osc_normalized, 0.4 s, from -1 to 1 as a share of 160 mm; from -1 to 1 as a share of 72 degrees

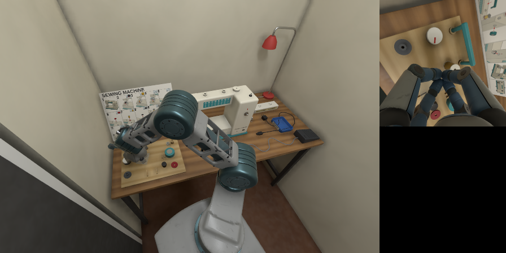R 536 164 823, 39 -4 -92, 24 -96 15, 6, tips 0 -15 157, 10 0 157, 0 10 158, -12 0 156. Base. Head -26 47. Camera 11 128 1532, 61 -30 -74, -44 -90 0

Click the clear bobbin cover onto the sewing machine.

[-0.035, -0.264, 0.184, 0.213, -0.055, 0.287, 1.00, 0.000, 0.000, 0.000, 0.000, 0.000, 0.000, 0.000, 0.000, 0.000, 0.000, 0.000, 0.000, 0.000, 0.000, 0.000, 0.000, 0.000]
